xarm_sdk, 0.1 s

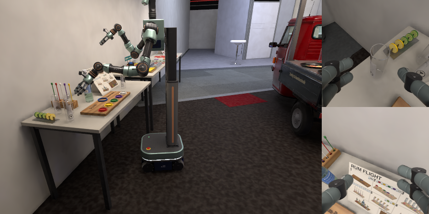R 579 -261 1297, 75 17 -64, 22 -97 0, 64, tips 0 -41 145, 12 40 147, -12 40 147. L 621 489 1022, 68 36 -64, 47 -88 0, 65, tips 0 42 146, 12 -40 147, -12 -41 147. Base. Camera 80 1846 1430, -4 -92 -38, -100 5 -2
right.set_servo_cartesian([579.5, -261.0, 1297.1, -179.8, -50.1, 12.7])
right.set_gripper_position(434)
right.move_thumb(0.0, -41.4, 145.4)
right.move_index(11.5, 40.2, 146.5)
right.move_middle(-11.5, 40.1, 146.6)
left.set_servo_cartesian([620.6, 488.9, 1022.1, 180.0, -50.2, 27.8])
left.set_gripper_position(440)
left.move_thumb(0.0, 41.7, 145.6)
left.move_index(11.5, -40.3, 146.8)
left.move_middle(-11.5, -40.9, 146.5)
base.move(0.0, 0.0, 0.0)

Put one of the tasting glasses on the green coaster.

right.set_servo_cartesian([581.2, -259.3, 1296.8, -179.8, -50.1, 12.7])
right.set_gripper_position(438)
right.move_thumb(0.0, -41.0, 145.5)
right.move_index(11.5, 40.0, 146.6)
right.move_middle(-11.5, 39.9, 146.6)
left.set_servo_cartesian([622.1, 490.1, 1020.8, 179.9, -50.1, 27.9])
left.set_gripper_position(441)
left.move_thumb(0.0, 42.0, 145.6)
left.move_index(11.5, -40.1, 146.8)
left.move_middle(-11.5, -41.6, 146.5)
base.move(0.1, 0.1, 0.0)
